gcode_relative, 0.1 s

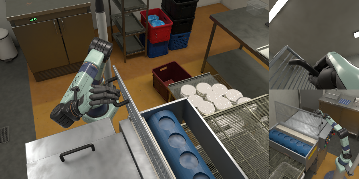R 351 354 1419, -42 91 0, 12 6 99, 0, tips 17 41 124, 22 52 126, 7 46 124, -12 59 121, -27 63 109. Camera 814 624 2005, -63 -27 -73, -39 92 -1

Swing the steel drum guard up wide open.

G91 G1 X4.4 Y-8.7 Z-0.2 A0.0 B0.0 C0.0 S11.4
M100 (thumb) -0.4 -8.9 0.1
M100 (index) -0.6 6.8 -1.0
M100 (middle) 0.3 6.6 1.0
M100 (ring) 0.0 8.4 0.2
M100 (little) -0.9 6.9 -0.1
